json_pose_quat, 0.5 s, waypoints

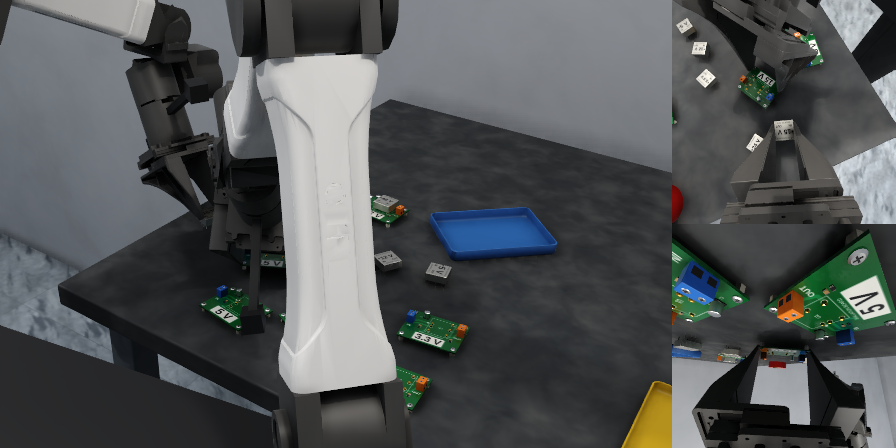R 430 -53 19, 69 23 -69, -32 95 0, 64. L 457 42 53, -28 -48 -83, -87 50 0, 24. Camera -272 -418 520, 81 32 -49, 39 -92 4
{"right": {"position": [0.430, -0.053, 0.019], "rotation": [0.388, -0.147, 0.908, 0.064], "gripper": 0.064}, "left": {"position": [0.457, 0.042, 0.053], "rotation": [0.251, 0.477, -0.829, 0.148], "gripper": 0.024}}

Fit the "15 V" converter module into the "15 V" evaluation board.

{"right": {"position": [0.432, -0.067, 0.019], "rotation": [0.353, -0.392, 0.832, 0.171], "gripper": 0.054}, "left": {"position": [0.459, -0.015, 0.049], "rotation": [0.246, 0.477, -0.831, 0.148], "gripper": 0.019}}
